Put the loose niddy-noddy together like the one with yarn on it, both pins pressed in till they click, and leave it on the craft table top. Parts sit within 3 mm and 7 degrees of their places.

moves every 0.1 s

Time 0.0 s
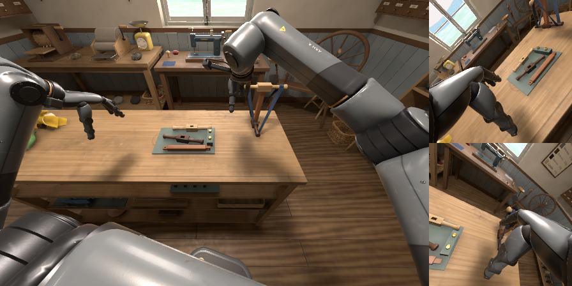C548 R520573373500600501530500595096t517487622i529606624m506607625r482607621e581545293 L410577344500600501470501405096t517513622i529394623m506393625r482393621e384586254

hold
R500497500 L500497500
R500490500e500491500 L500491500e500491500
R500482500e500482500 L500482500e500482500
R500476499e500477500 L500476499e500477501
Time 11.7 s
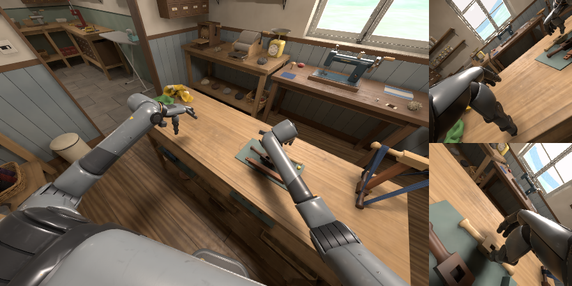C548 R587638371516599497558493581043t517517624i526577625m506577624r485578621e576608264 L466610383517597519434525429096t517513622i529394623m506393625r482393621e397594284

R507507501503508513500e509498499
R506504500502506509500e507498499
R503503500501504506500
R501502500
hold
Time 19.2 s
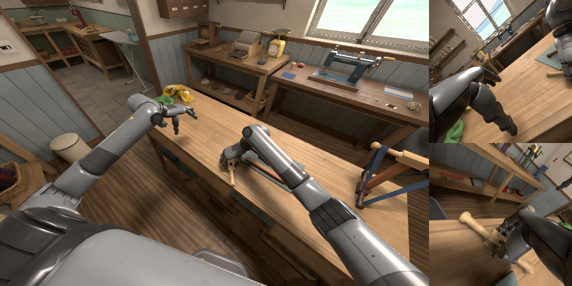C548 R522651352500600499400500493031t517523624i526571625m506569624r486568621e576599275 L467610383517597519434525429096t517512622i529395624m506395625r482395621e397594284

Rt500494500i501505500m500506500r499507500 L515504497499501499500t500489501i499511501m500512500r501512500
Rt500491500i501507500m500507500r499509500 L527507496497502499500t500490501i499511500m500512500r501512500
Rt500494500i500505500 L538509494495502500500t500488500i499511500m500512500r501512500
R501497500 L546511492494502500500t500488500i499512500m500512500r501512500
R501492500 L550513491494503499500t500488500i499512500m500512500r501512500
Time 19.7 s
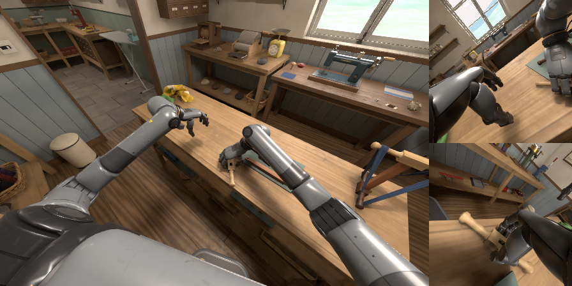C548 R522651352500600499400500494045t517516624i526577625m506577624r485577621e577599275 L483614380518598511432521429067t517496624i527412625m506412625r484412621e404597290

R502483499501501500500t500501500 L552513490495503499500t500488500i499511500m500511500r501511500
R504476498502502500500 L552513490495503499500t500496500i500502500m500501500r500505500
R509471497505504500500 L551513491494503499500t501485498i499508499m500504499r500504500
R515469495508507499500 L552513490494503499500t500499500i500502500m500503500
R524473492511510499500 L552512490494503499500t500496500i500504500m500503500
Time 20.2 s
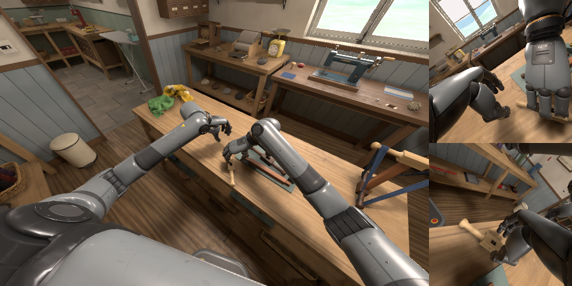C548 R527636350501600509400501502044t517517624i526577625m506577624r485577621e584600270 L514623374520598498428513432041t517481623i526424624m506422624r485423621e420602299

R531479490513512499500 L553512490494503499500t499504500i500499500m500502500
R537488488514512499500 L552513490495503499500i500499500
R540494487515512499500 L552514490495503499500t500502500
R542497487514512500500 L551513491494503499500
R542498487514512500500 L551513491494503499500
